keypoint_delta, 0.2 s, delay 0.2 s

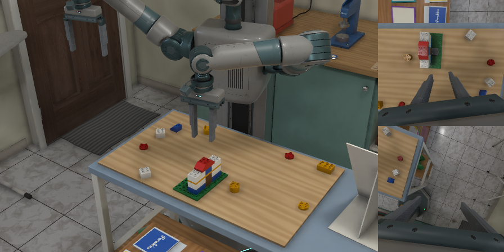R -392 739 1778, 0 100 0, -91 0 41, 128. L 19 881 1396, 0 100 -1, -89 1 46, 50. Base. Camera 1009, -2 52 86, 100 3 0

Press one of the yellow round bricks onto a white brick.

R500500500 L509518605496500490506500513 B500500500
